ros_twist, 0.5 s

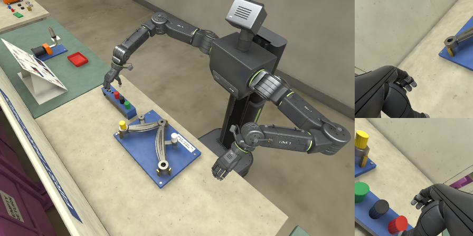R 596 -373 141, 0 0 -100, 99 16 0, 52, tips 13 7 105, 18 71 106, 3 71 105, -10 72 102, -23 74 92. L 439 348 180, 0 0 -100, -100 -1 0, 52, tips 13 -7 105, 18 -71 106, 3 -72 106, -10 -72 102, -23 -74 92. Base. Camera 804 594 991, -35 -53 -77, -84 55 -1

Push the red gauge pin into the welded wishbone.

right_twist: {linear: {x: 0.002, y: -0.005, z: -0.022}, angular: {x: 0.00, y: 0.00, z: 0.00}}
right_gripper: {position: 0.052}
right_thumb: {thumb_x: 0.000, thumb_y: 0.000, thumb_z: 0.000}
right_index: {index_x: 0.000, index_y: 0.000, index_z: 0.000}
right_middle: {middle_x: 0.000, middle_y: 0.000, middle_z: 0.000}
right_ring: {ring_x: 0.000, ring_y: 0.000, ring_z: 0.000}
right_little: {little_x: 0.000, little_y: 0.000, little_z: 0.000}
left_twist: {linear: {x: 0.000, y: 0.000, z: 0.000}, angular: {x: 0.00, y: 0.00, z: 0.00}}
left_gripper: {position: 0.052}
left_thumb: {thumb_x: 0.000, thumb_y: 0.000, thumb_z: 0.000}
left_index: {index_x: 0.000, index_y: 0.000, index_z: 0.000}
left_middle: {middle_x: 0.000, middle_y: 0.000, middle_z: 0.000}
left_ring: {ring_x: 0.000, ring_y: 0.000, ring_z: 0.000}
left_little: {little_x: 0.000, little_y: 0.000, little_z: 0.000}
cmd_vel: {linear: {x: 0.000, y: 0.000}, angular: {z: 0.000}}
